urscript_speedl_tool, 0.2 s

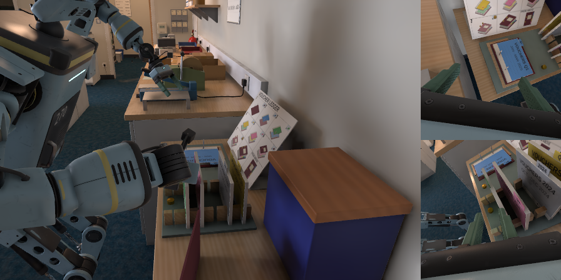R -85 393 654, -4 57 82, 99 16 -6, 30. L -162 326 1274, 60 76 -25, -38 0 -92, 110. Base. Camera 591, 0 41 91, 100 -1 0

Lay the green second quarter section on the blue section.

speedl(in_tool([-0.079, 0.096, -0.088, 0.15, -0.53, -0.79]), a=5) # right
rq_move(186) # right
speedl(in_tool([0.000, 0.000, 0.000, 0.00, 0.00, 0.00]), a=5) # left
rq_move(0) # left
set_base([0.000, 0.000, 0.00])
